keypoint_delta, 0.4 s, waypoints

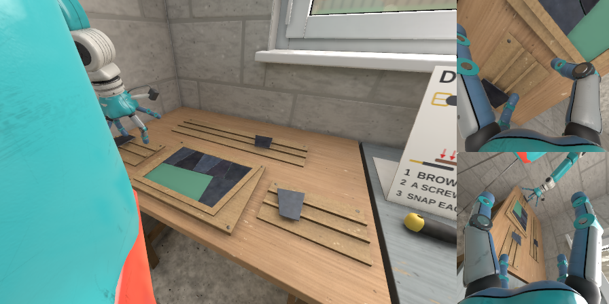R 262 107 -9, -84 7 54, 51 -27 82, 126, tips 0 -73 123, 72 0 123, 0 72 123, -72 0 123. L -264 237 425, 6 99 11, 88 0 -47, 71, tips 0 42 123, 96 0 108, 0 -42 123, -96 0 108. Base. Head 54 34. Camera 313, 0 57 82, 100 0 0

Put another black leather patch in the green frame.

R500500500 L378529570509498507503498514t500500500i500500500m500500500r501500501 B500500500
